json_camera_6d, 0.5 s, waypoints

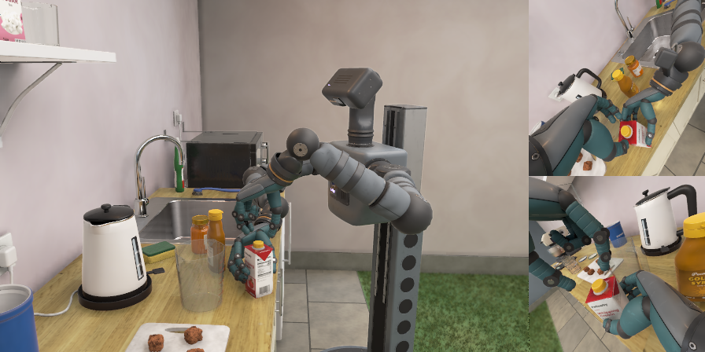R -15 208 954, 26 66 -70, -96 7 -29, 45, tips 16 14 125, 21 73 125, 4 76 125, -13 75 121, -28 71 109. L -10 115 930, 1 97 23, 88 11 -47, 40, tips 15 -19 124, 24 -74 125, 6 -74 125, -10 -40 66, -22 -39 60. Camera 474, 0 -97 -23
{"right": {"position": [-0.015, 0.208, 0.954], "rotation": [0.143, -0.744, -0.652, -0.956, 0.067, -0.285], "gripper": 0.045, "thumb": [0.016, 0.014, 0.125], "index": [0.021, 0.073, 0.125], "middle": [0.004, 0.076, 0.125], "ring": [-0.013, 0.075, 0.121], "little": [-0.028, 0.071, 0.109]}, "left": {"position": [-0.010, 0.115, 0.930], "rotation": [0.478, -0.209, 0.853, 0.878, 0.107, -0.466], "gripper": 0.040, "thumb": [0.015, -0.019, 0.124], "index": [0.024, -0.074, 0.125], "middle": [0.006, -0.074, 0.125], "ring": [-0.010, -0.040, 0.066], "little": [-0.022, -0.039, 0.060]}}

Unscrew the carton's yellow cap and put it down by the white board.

{"right": {"position": [-0.016, 0.210, 0.955], "rotation": [0.139, -0.742, -0.656, -0.957, 0.071, -0.283], "gripper": 0.030, "thumb": [0.016, 0.036, 0.121], "index": [0.021, 0.062, 0.123], "middle": [0.004, 0.069, 0.124], "ring": [-0.012, 0.073, 0.121], "little": [-0.028, 0.070, 0.109]}, "left": {"position": [-0.011, 0.133, 0.933], "rotation": [0.478, -0.209, 0.853, 0.878, 0.107, -0.466], "gripper": 0.038, "thumb": [0.015, -0.021, 0.124], "index": [0.024, -0.072, 0.125], "middle": [0.006, -0.073, 0.125], "ring": [-0.010, -0.040, 0.065], "little": [-0.021, -0.039, 0.060]}}
